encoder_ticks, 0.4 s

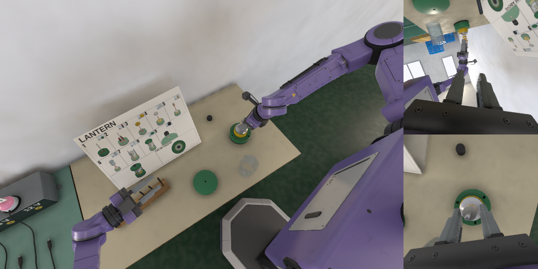R joints 99 54 56 126 38 67 54, 451 -170 114, 35 7 -93, 20 -98 0, 36. L joints 78 75 74 87 152 86 13, 469 273 223, 3 -99 -15, 91 -4 42, 27. Torso joints 826. Base. Camera 249 238 814, 37 -30 -88, -67 -74 -3
3172,2659,2687,3477,2476,2808,2666,36,2938,2901,2887,3044,3776,3027,2198,27,826,0,0,2048

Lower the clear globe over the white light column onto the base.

3232,2715,2703,3567,2502,2879,2620,36,2937,2902,2886,3044,3777,3026,2197,27,827,0,0,2048
